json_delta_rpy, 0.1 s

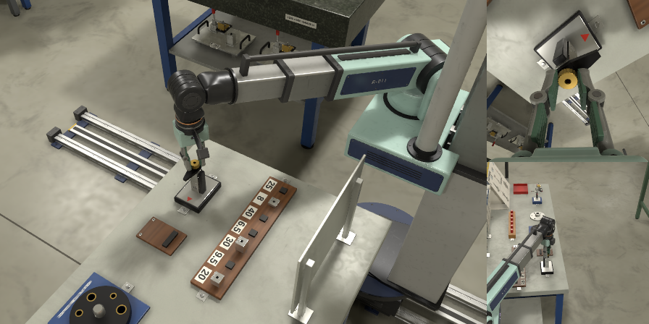R 424 543 133, 0 0 -100, 55 83 0, 24. Base. Camera -134 1178 1057, 36 -56 -74, -84 -54 -1

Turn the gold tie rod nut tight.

{"arm": {"rotation": {"roll": 0.0, "pitch": 0.0, "yaw": -12.1}, "grip": 0.00}}
